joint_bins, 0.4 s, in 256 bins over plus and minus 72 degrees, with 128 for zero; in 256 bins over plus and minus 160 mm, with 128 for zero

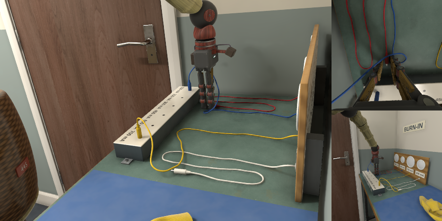R joints -24 56 11 66 0 48 -135, 714 300 22, 0 -1 -100, -37 -93 1, 24. Torso joints 264. Base. Camera 689 -670 411, -12 91 -39, 99 8 -12

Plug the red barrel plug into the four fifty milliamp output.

130 131 126 123 128 131 126 47 128 128 128 128
